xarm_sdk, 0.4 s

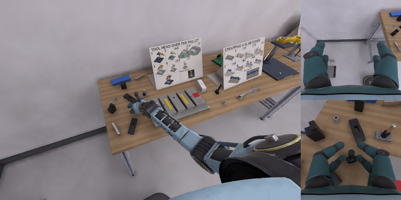R 634 -157 859, 75 15 -65, 19 -98 0, 27, tips 19 -22 131, 19 21 131, -19 21 131, -19 -22 131. L 437 437 1137, 76 -7 -64, -9 -100 0, 112, tips 19 66 131, 19 -66 131, -19 -66 131, -19 66 131. Base. Head -24 49. Camera 123 -31 1514, 59 -27 -76, -41 -91 0
right.set_servo_cartesian([634.4, -157.1, 859.1, -179.7, -49.8, 10.8])
right.set_gripper_position(207)
right.move_thumb(18.6, -22.0, 131.2)
right.move_index(18.6, 21.4, 131.2)
right.move_middle(-18.6, 21.4, 131.2)
right.move_ring(-18.6, -22.1, 131.3)
left.set_servo_cartesian([437.3, 437.1, 1137.1, -180.0, -49.8, -5.3])
left.set_gripper_position(850)
left.move_thumb(18.6, 66.1, 131.1)
left.move_index(18.6, -66.1, 131.0)
left.move_middle(-18.6, -66.1, 131.0)
left.move_ring(-18.6, 66.0, 131.1)
base.move(0.0, 0.0, 0.0)
head.move(-24.5, 49.4)

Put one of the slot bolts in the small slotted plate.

right.set_servo_cartesian([634.7, -157.3, 859.0, -179.8, -49.7, 10.8])
right.set_gripper_position(127)
right.move_thumb(18.6, -17.0, 131.2)
right.move_index(18.6, 16.4, 131.2)
right.move_middle(-18.6, 16.4, 131.2)
right.move_ring(-18.6, -16.1, 131.3)
left.set_servo_cartesian([437.3, 437.0, 1137.2, -179.9, -49.9, -5.4])
left.move_thumb(18.6, 66.1, 131.0)
left.move_index(18.6, -66.2, 131.0)
left.move_ring(-18.6, 66.2, 131.0)
